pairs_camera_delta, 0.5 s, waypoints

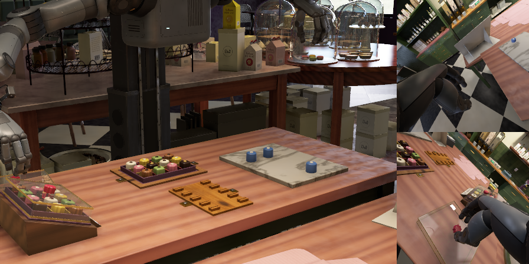R -428 81 1359, 1 96 28, 76 17 -63, 32, tips 17 23 124, 26 71 125, 6 71 125, -13 40 67. L 356 -300 1876, 1 96 27, -72 -18 67, 32, tips 17 -23 124, 26 -71 125, 6 -71 124, -15 -72 121. Camera 506, -1 -96 -27

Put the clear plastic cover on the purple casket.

R: position x=-2 y=+12 z=+1 rotation rx=+0.0 ry=+0.0 rz=+0.1 grip=+1 thumb thumb_x=+0 thumb_y=-1 thumb_z=+0 index index_x=+0 index_y=+0 index_z=+0 middle middle_x=+0 middle_y=-1 middle_z=+0 ring ring_x=+0 ring_y=+0 ring_z=+0 | L: position x=+0 y=+0 z=+0 thumb thumb_x=+0 thumb_y=+1 thumb_z=+0 index index_x=+0 index_y=+0 index_z=+0 middle middle_x=+0 middle_y=+0 middle_z=+0 ring ring_x=+0 ring_y=+0 ring_z=+0
